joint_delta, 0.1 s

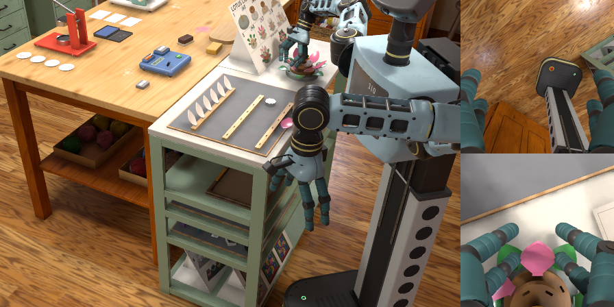R joints 79 124 -114 52 -37 79 154, 57 -716 947, 40 22 -89, 50 -86 1, 37, tips 19 -26 131, 19 27 131, -19 27 131, -19 -27 131. L joints -15 127 26 99 -53 90 -53, 430 348 1190, 0 0 -100, 24 -97 0, 112, tips 19 66 131, 19 -66 131, -19 -66 131, -19 66 131. Torso joints 739. Base. Camera 790 1123 1918, -21 -78 -59, -97 24 3

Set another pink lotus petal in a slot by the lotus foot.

R521485476457504514478501t500500500i500500500m500494499r500506499 B500500500
